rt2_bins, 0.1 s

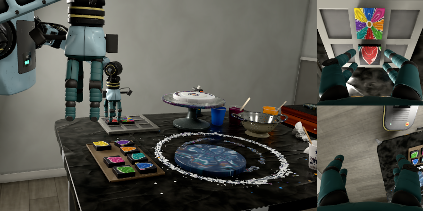R 319 -428 309, 0 0 -100, 0 100 0, 112, tips 19 -66 131, 19 66 131, -19 66 131, -19 -66 131. L 368 439 45, 0 1 -100, 26 -96 -1, 61, tips 19 38 131, 19 -39 131, -19 -39 131, -19 39 131. Base. Camera 365 -987 440, 15 96 -23, 99 -14 6

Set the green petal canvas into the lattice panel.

0 128 128 128 128 128 128 0 128 128 128 128 128 128 128 128 128 128 128 128 129 119 133 128 128 128 114 128 128 128 128 128 128 128 128 128 128 128 128 128 128 128
